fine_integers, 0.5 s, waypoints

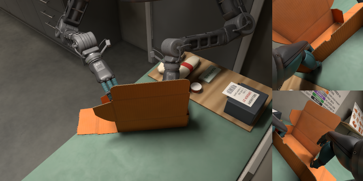R 518 -188 944, 30 22 -93, 86 36 36, 74, tips 15 2 125, 21 91 126, 4 91 125, -13 91 122. L 483 16 837, -5 0 -100, -98 18 5, 0, tips 16 -37 124, 21 -49 125, 5 -48 123, -13 -47 122. Base. Camera 1120 -81 1608, -67 -3 -74, 5 100 -8
51794,-18803,94377,16243,24819,5357,7360,1508,233,12468,2141,9068,12563,372,9118,12529,-1281,9142,12159,48255,1628,83708,19884,-23839,-442,0,1597,-3704,12423,2101,-4946,12535,510,-4785,12288,-1254,-4708,12186,0,0,0

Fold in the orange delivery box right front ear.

47361,-19998,94317,11362,27123,5820,7376,1515,242,12471,2139,9086,12561,361,9126,12522,-1277,9094,12152,47756,1766,82738,19872,-23924,-609,0,1956,-7218,10631,1851,-2785,11427,432,-4350,11998,-1252,-4736,12112,-23,-24,2
